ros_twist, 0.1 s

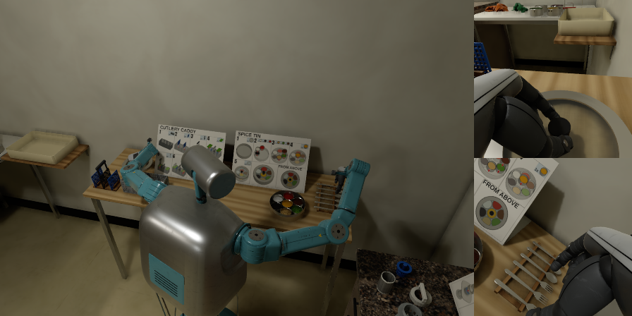R 635 -340 224, -7 16 -98, 92 40 0, 39, tips 15 9 124, 15 84 126, 6 44 74. L 402 831 33, 39 47 -79, 77 -64 0, 11, tips 16 -28 124, 16 -63 125, 7 -44 72. Base. Camera -527 -614 1194, 66 47 -59, 57 -82 -2

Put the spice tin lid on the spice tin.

right_twist: {linear: {x: 0.000, y: 0.000, z: 0.000}, angular: {x: 0.00, y: 0.00, z: 0.00}}
right_gripper: {position: 0.040}
right_thumb: {thumb_x: 0.000, thumb_y: 0.000, thumb_z: 0.000}
right_index: {index_x: 0.000, index_y: 0.000, index_z: 0.000}
right_middle: {middle_x: 0.000, middle_y: 0.000, middle_z: 0.000}
left_twist: {linear: {x: 0.001, y: 0.000, z: 0.017}, angular: {x: 0.00, y: 0.00, z: 0.00}}
left_gripper: {position: 0.000}
left_thumb: {thumb_x: -0.007, thumb_y: -0.019, thumb_z: 0.002}
left_index: {index_x: -0.004, index_y: 0.014, index_z: 0.001}
left_middle: {middle_x: 0.000, middle_y: 0.000, middle_z: -0.010}
cmd_vel: {linear: {x: 0.000, y: 0.000}, angular: {z: 0.00}}
